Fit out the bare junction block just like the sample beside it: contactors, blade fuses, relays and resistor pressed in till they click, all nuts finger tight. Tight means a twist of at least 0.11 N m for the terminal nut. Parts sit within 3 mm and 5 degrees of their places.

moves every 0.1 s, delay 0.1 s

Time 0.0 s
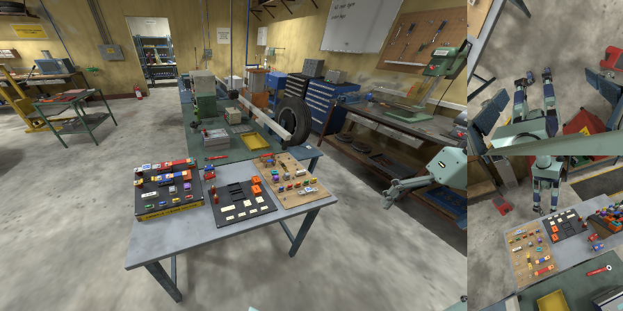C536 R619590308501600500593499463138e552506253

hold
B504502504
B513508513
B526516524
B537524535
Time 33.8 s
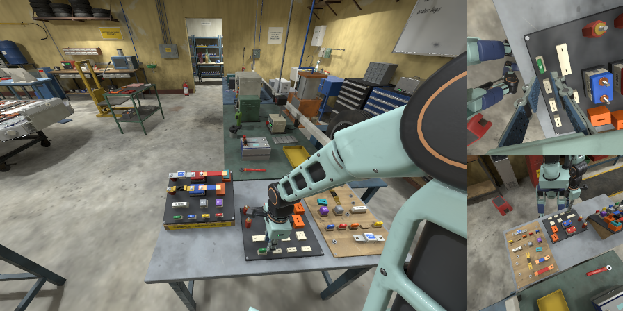C536 R536652321500600501493499600025e547510271

R554500516
R554500516
R553500516
R553500516
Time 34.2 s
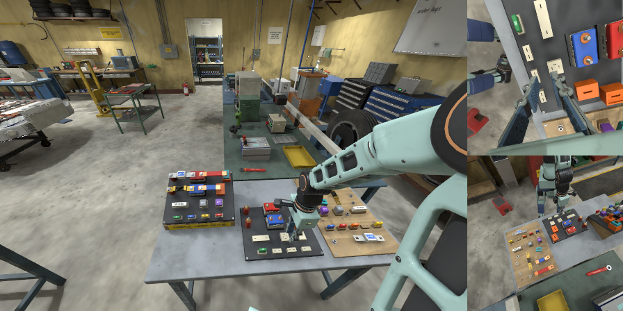C536 R563651329500600501493499600025e559513274

R553500516
R553500517
R553501517
R552502516
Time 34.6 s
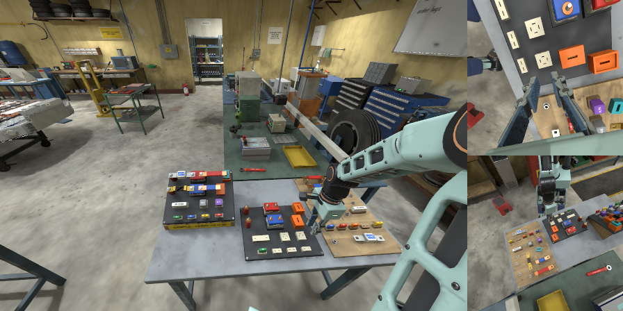C536 R583651336500600501493499600025e567517278

R549505515
R544508514
R530511510
R516512505
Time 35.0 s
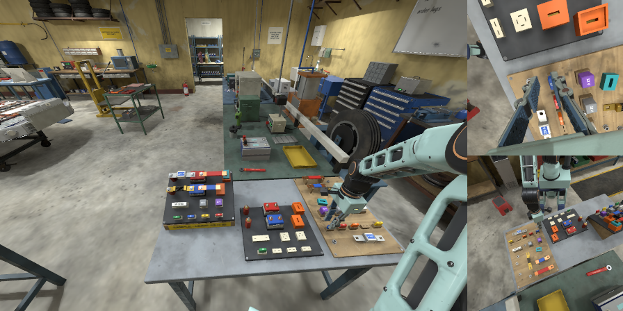C536 R604653342500600500493500600025e578524283

R505507502
hold
R500500500
hold
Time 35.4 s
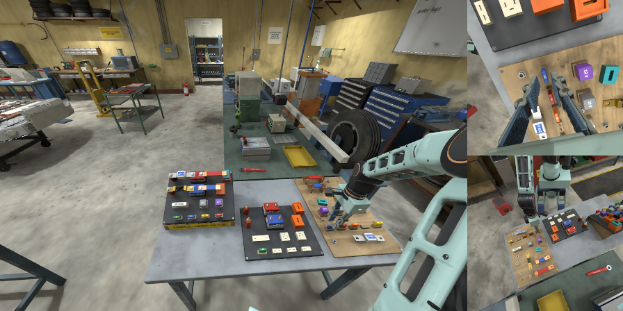C536 R609656344500600501493499600025e581527285

R500502499
R500508500
R500515500
R500517500
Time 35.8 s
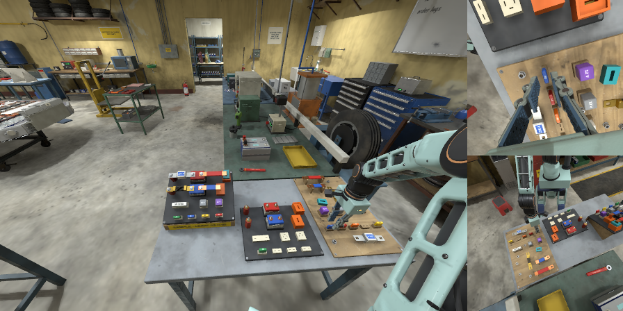C536 R609657343500600501493499600025e582527285

R500514500
R499508500
R500504501
hold
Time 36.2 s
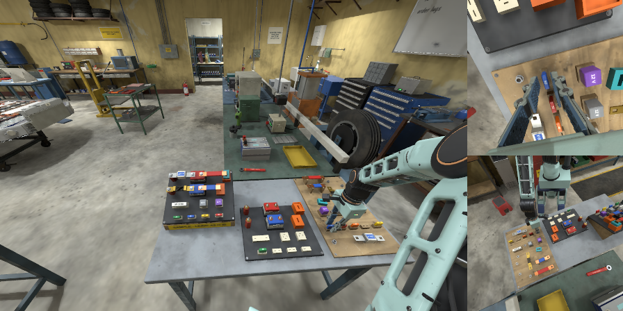C536 R609663343500600501493499600025e584530288

R500500500
R500500500500500500475
hold
R500500500
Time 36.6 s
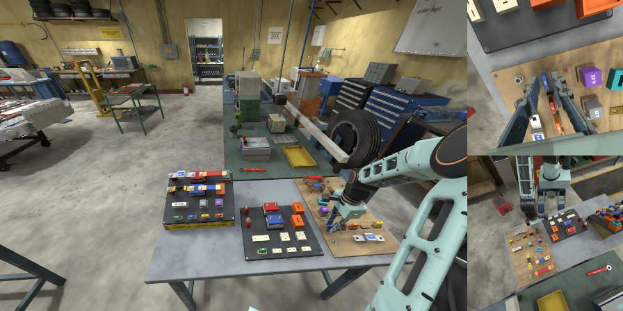C536 R609664344500600501493499600017e584530288

hold
hold
hold
hold
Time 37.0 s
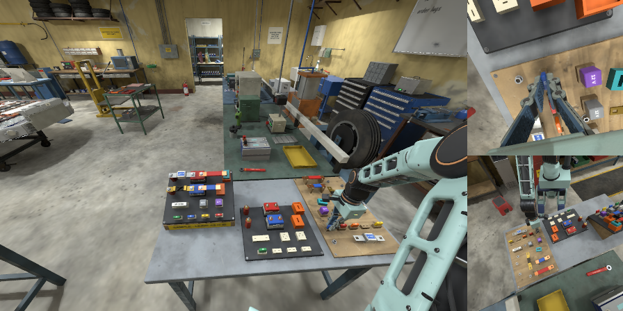C536 R609664344500600501493499600008e584530288

hold
R499489499
R495480498
R479480492
R462487486
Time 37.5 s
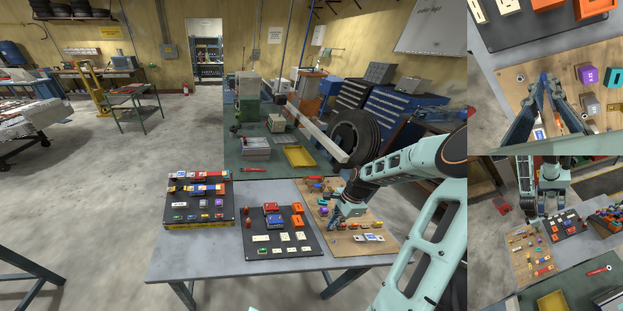C536 R608659343501600501493499600008e582528286

R453493483
R451498482
R452500483
R451500483
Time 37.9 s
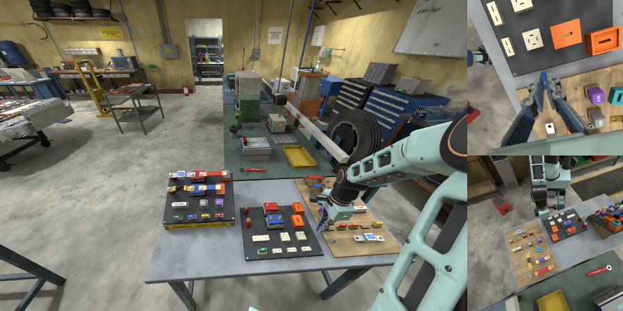C536 R589656336501600501493499600008e571520281

R451500482
R452500482
R451499482
R452500483
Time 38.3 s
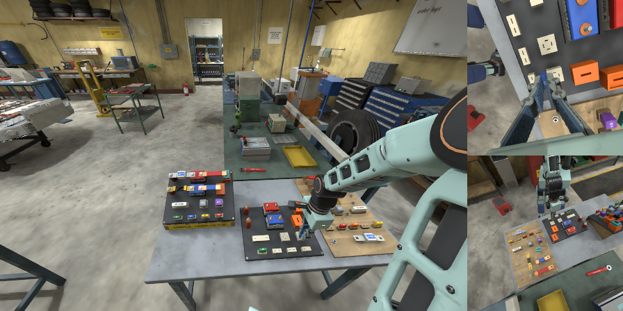C536 R568656329501600501493499600008e561515277

R455502484
R461504486
R473506490
R484508494
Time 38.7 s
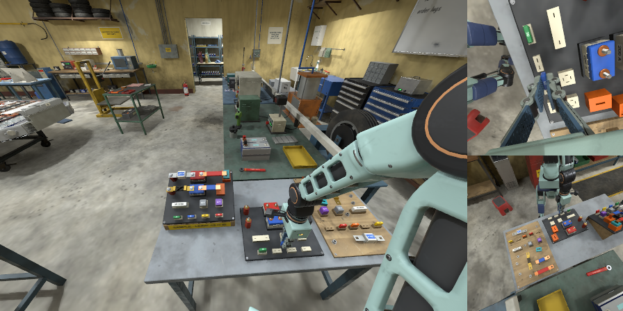C536 R548656322501600501493499600008e552512274

R493507498
R499504499
R501502500
hold
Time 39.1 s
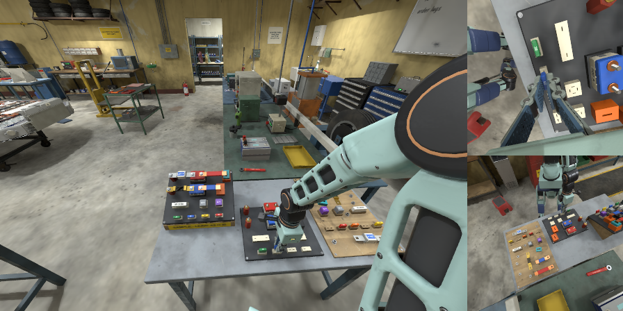C536 R544659320500600501493499600008e551513277

hold
hold
R500501500
R500503500
R500504500
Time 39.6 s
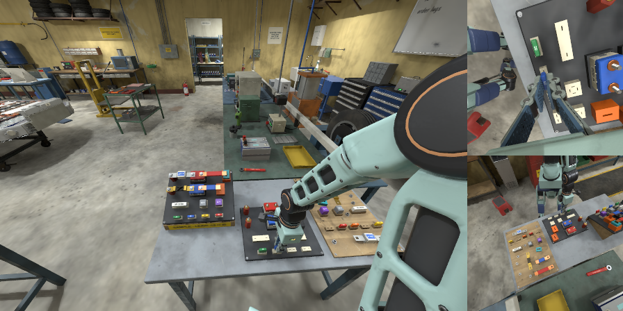C536 R544660320500600501493499600008e551513277

R500504499
R500504499
R500503500
R500503500
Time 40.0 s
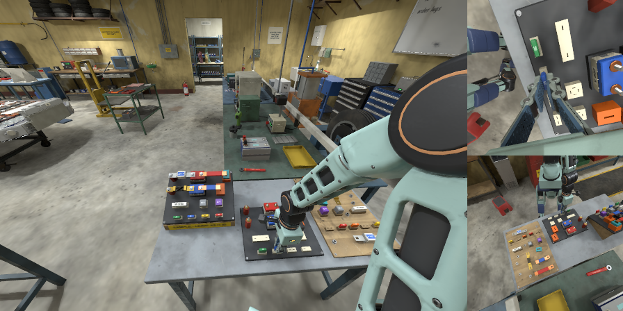C536 R544661320500600501493499600008e551514279

hold
hold
R500505500
R500509499
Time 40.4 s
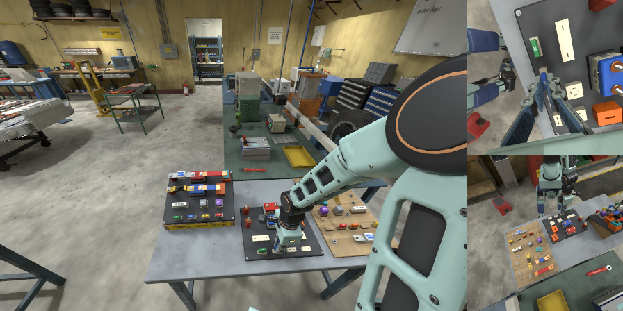C536 R544662320500600501493499600008e551514279

R500510500
R500510500
hold
hold
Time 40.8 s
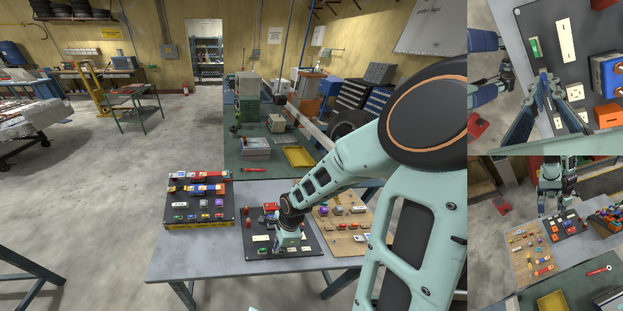C536 R544664320500600501493499600008e551515282

R500503500
R500500500
R500499500
R500498500
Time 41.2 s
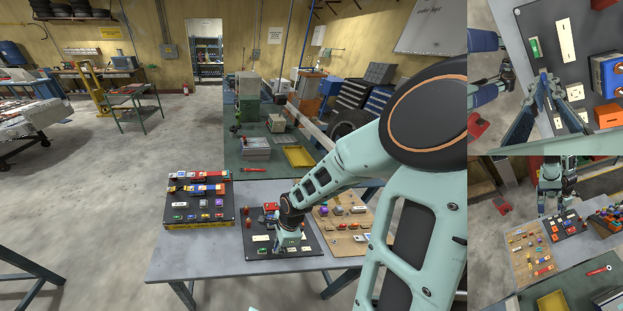C536 R544663320500600501493499600008e551515281

hold
hold
R500498500500500500511
hold
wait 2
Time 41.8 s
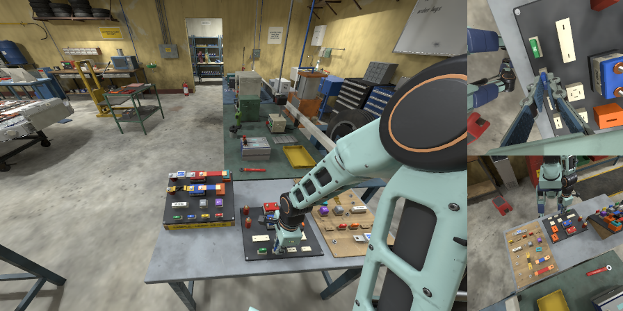C536 R544663320500600501493499600014e551515281

hold
hold
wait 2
R500488499
R502476500500500500506
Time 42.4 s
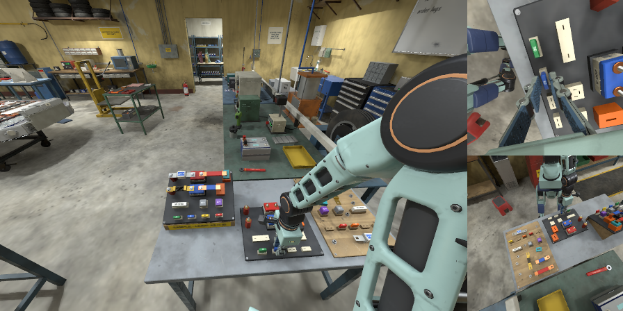C536 R544663320500600501493499600019e551515280

R512468502
R525468506
R539478509
R549490512
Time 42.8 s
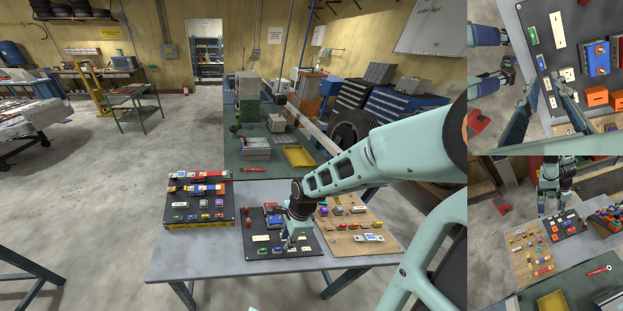C536 R552649322500600501493499600025e551510268

R554498513
R554501512e518507511
R553500511
R552500512
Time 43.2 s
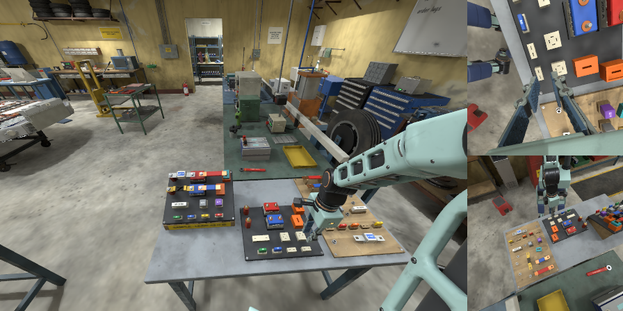C536 R575648327500600501493499600025e559511270

R553500512
R553501512
R553500512
R552500511
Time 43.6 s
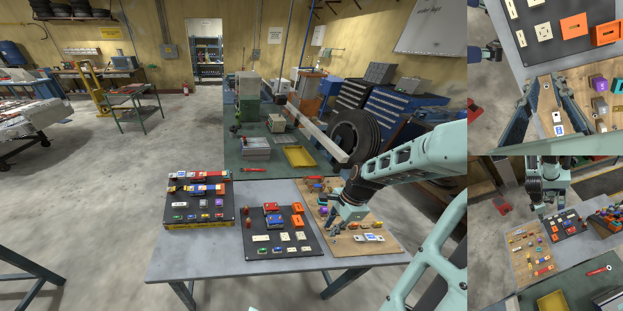C536 R598648332500600500493500600025e569516275

R552500511
R552501512
R552500512
R552500512
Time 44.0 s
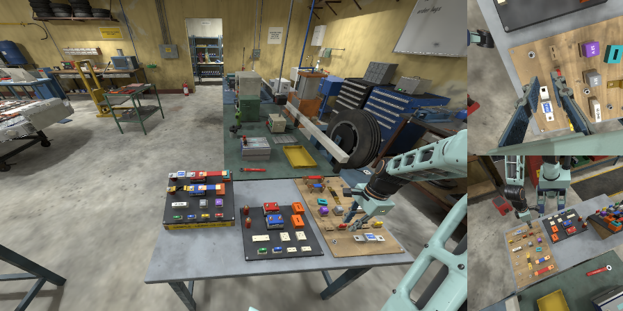C536 R621648337500600500493500600025e581523279

R553500512
R553501512
R552502512
R551504512
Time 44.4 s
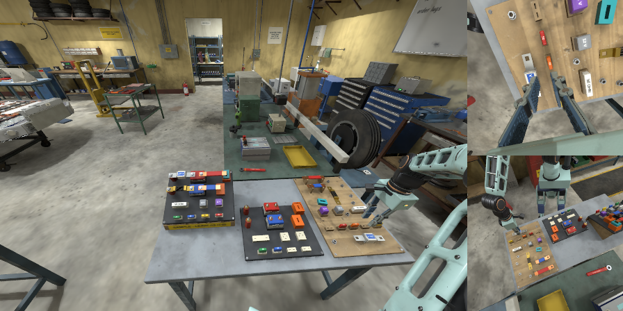C536 R644648342500600500494500600025e593534283

R547510511
R540515509
R526517506
R512515503
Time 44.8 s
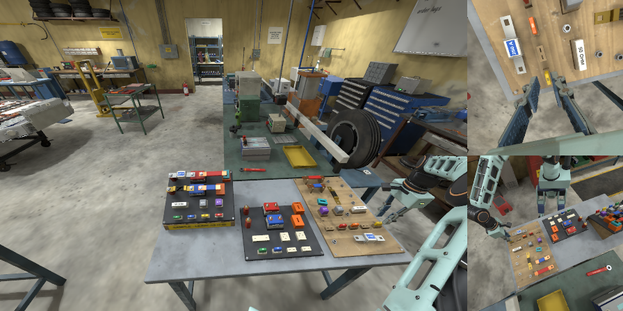C536 R663653346499600500494500600025e604550288

R503509501
hold
hold
hold
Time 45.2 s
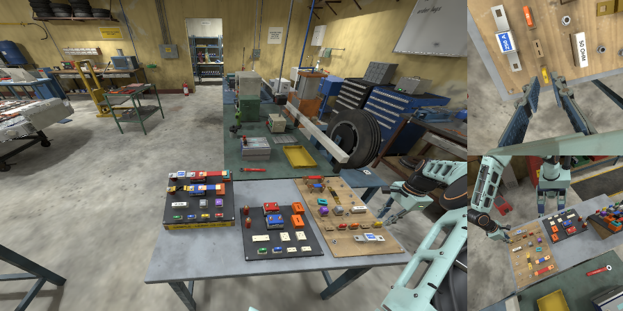C536 R665656347500600501494499600025e607554289

R500508500
R500516501
R500518501
R500513500
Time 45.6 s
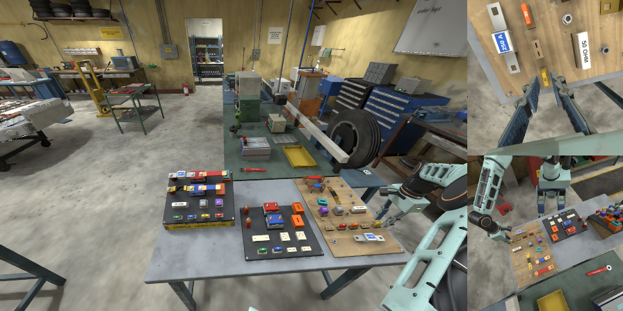C536 R665660347500600501494499600025e607555289

R500508499
R500504500
hold
hold
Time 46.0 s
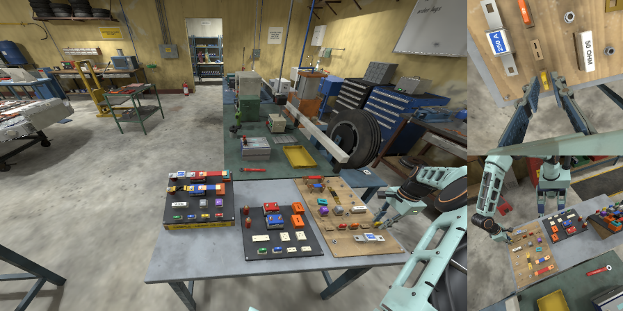C536 R665663347500600501494499600025e608557290

R500500500500500500475
hold
hold
hold
hold
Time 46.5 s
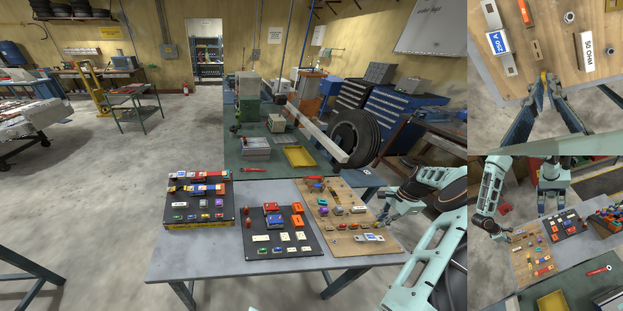C536 R665663347500600501494499600008e608557290

hold
hold
hold
R500489500
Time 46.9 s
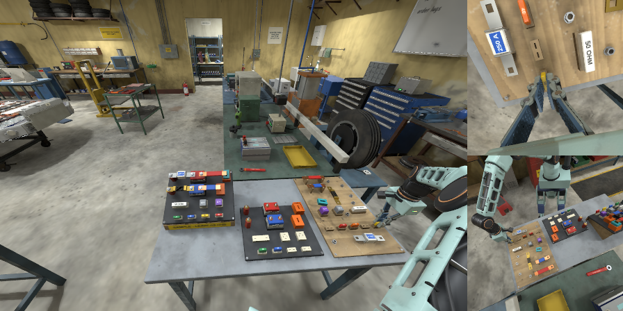C536 R665663347500600501494499600008e608557290

R498478499
R485472496
R470474493
R459482490
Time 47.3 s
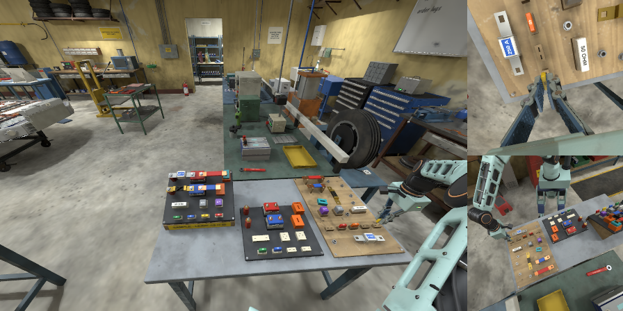C536 R660654346501600501494499600008e605551288

R452493488
R450499488e473469493
R450500488
R450500488
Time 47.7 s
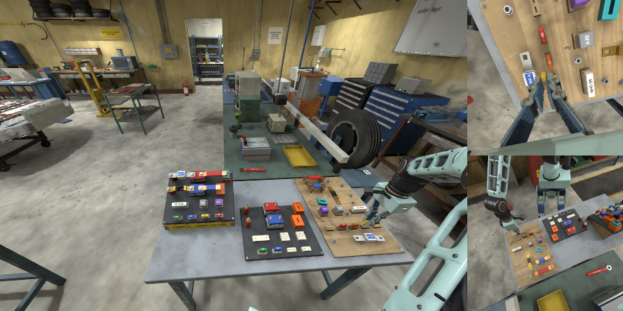C536 R640651341501600501493499600008e594535284

R450500487
R450499487
R450500488
R450500488
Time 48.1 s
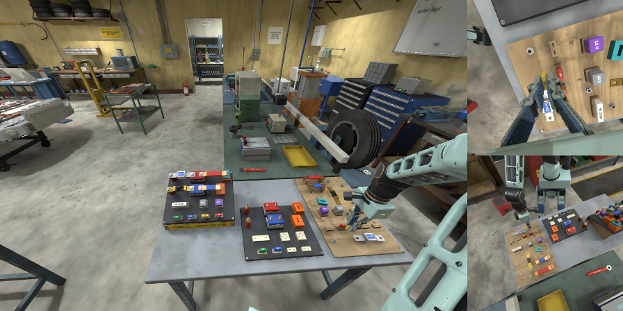C536 R615651335501600501493499600008e580522279

R449500488
R450500488
R450500487
R450500487
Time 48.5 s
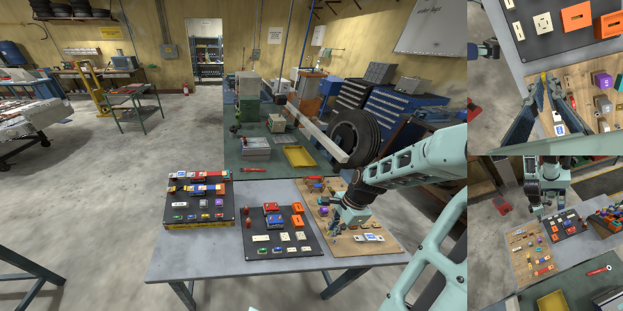C536 R596651330501600501493499600008e572517276

R450500488
R450501488
R451503488
R455508489
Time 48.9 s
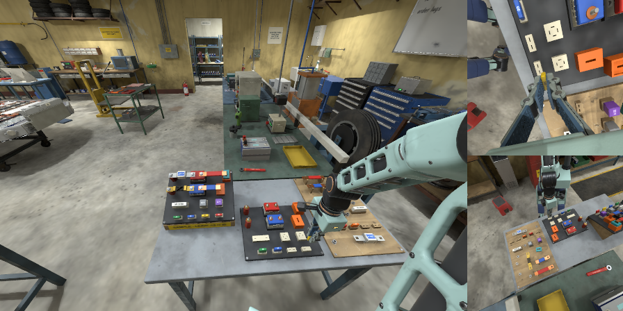C536 R574652324501600501493499600008e561513272

R462513491
R475515494
R488513496
R496509499
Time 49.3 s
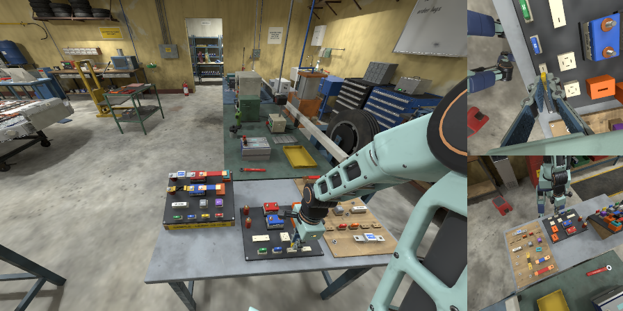C536 R560657321501600501493499600008e556512274

R499505500
R500502500
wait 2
R500501500
R500503500500500499500
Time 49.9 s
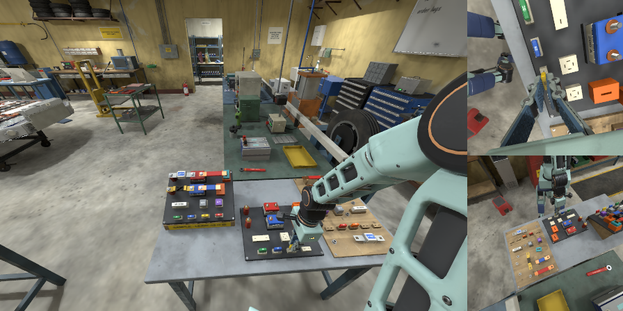C536 R559659321500600501493499600008e556513276

R500504500
R500503500
R500503500
R500504500
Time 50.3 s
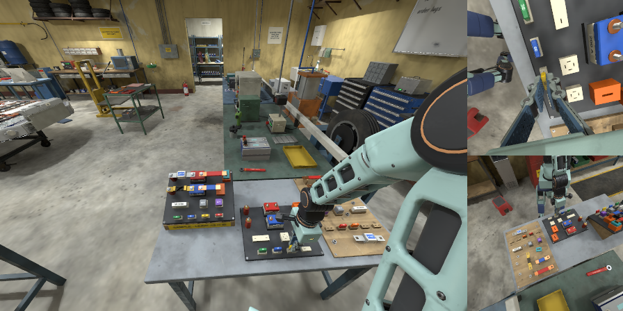C536 R559661321501600501493499600008e556514278

hold
hold
hold
R500506499
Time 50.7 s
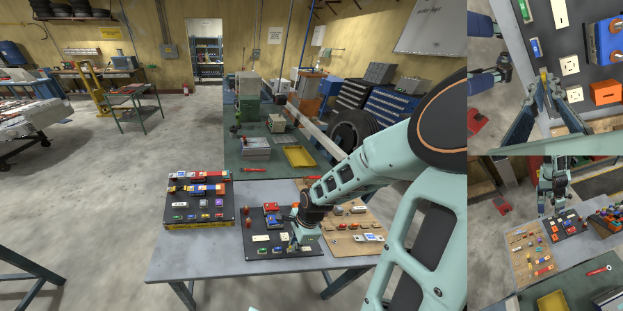C536 R559661321501600501493499600008e556514278

R500510499
R500510500
R500510500
hold
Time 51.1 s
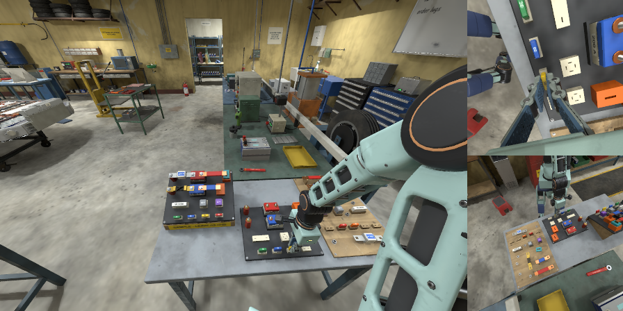C536 R559663321501600501493499600008e557515280

hold
R500503500
R500500500
R500499500
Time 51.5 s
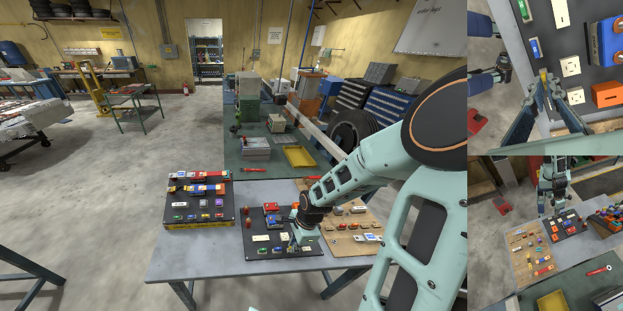C536 R559663321501600501493499600008e557515280

R500498500
hold
hold
R500498500500500500511
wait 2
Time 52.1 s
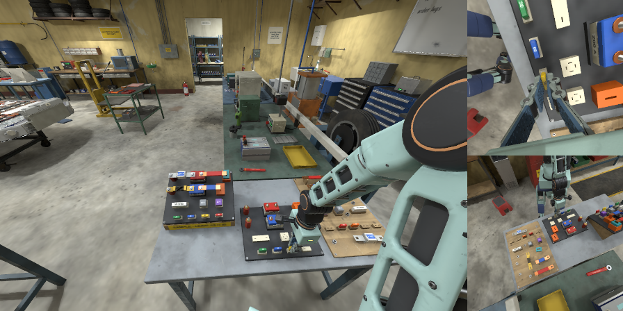C536 R559663321501600501493499600011e557515280

hold
hold
hold
R500488499
R502475500500500501506
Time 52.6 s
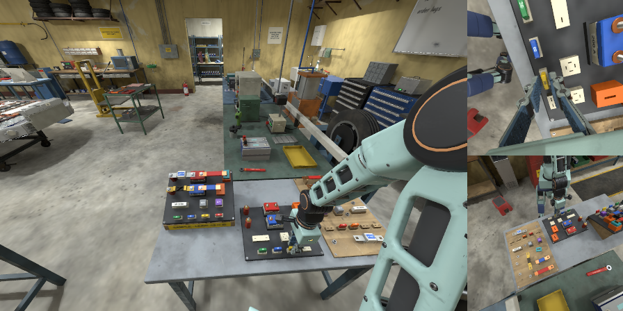C536 R559663321501600501493499600019e557515280

R515469505
R530473511
R542483516
R549493518
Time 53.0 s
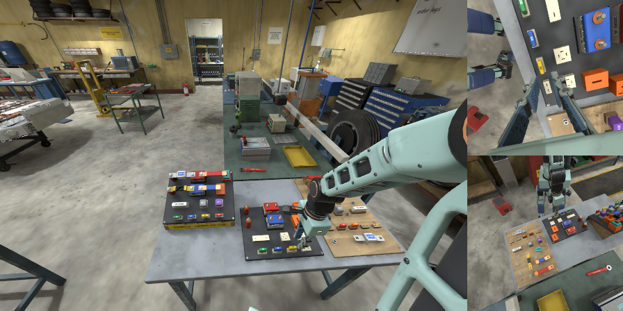C536 R565651323500600501493499600025e557511270

R552499519
R552500519e521511516
R552500519e521513516
R550501519e523515514
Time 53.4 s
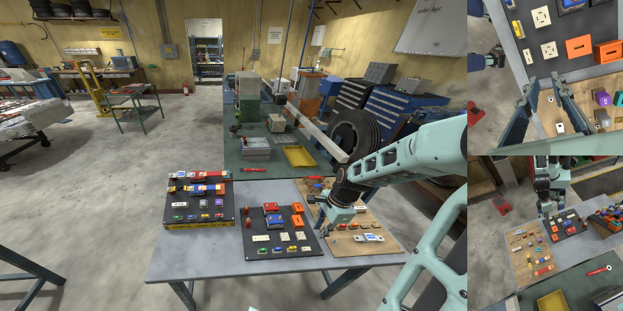C536 R588649331499600500493500600025e566515275

R552502519e526517513
R551503519
R547507518
R542511516
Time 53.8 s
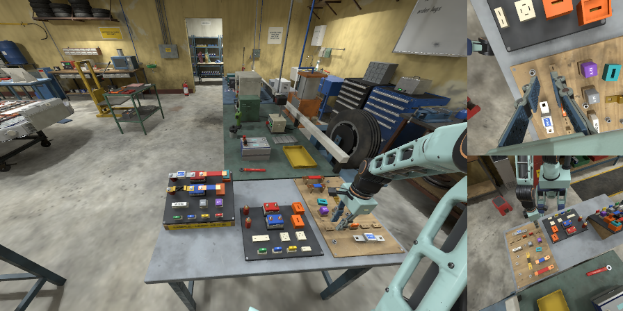C536 R610650339499600500493500600025e578523281

R527514510
R513514505
R504508502
hold
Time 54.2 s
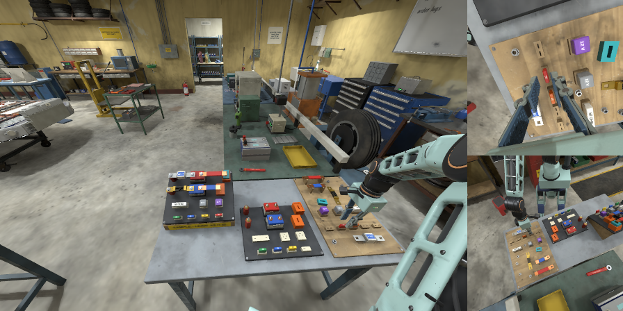C536 R623656344500600500493500600025e587531286

hold
hold
hold
R500509500
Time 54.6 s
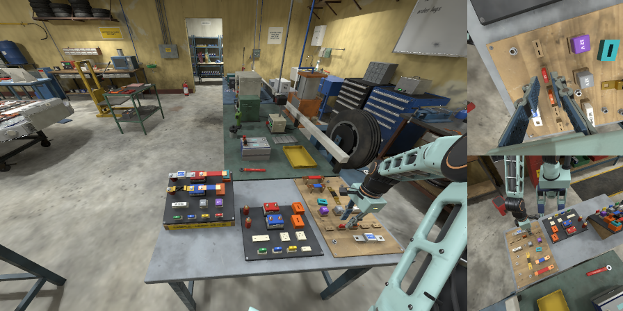C536 R623656344500600501493499600025e586531286

R499516500
R499517499
R500513500
R500509499
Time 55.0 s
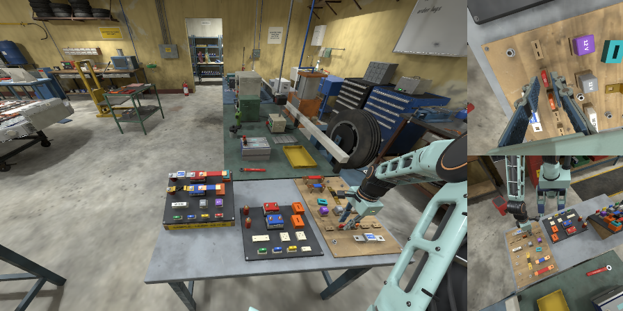C536 R623661344500600501493499600025e588533288

R500505500
hold
hold
R500500500500500500475
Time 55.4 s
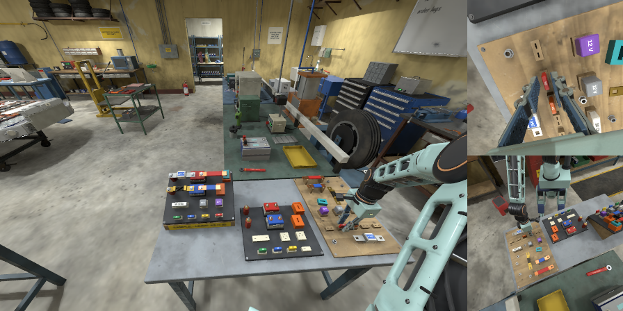C536 R623664344500600501493499600025e589534289

hold
hold
hold
hold
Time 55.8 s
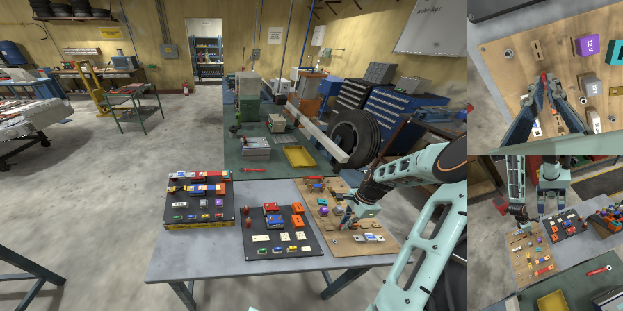C536 R623664344500600501493499600008e589534289

hold
hold
hold
R500490500
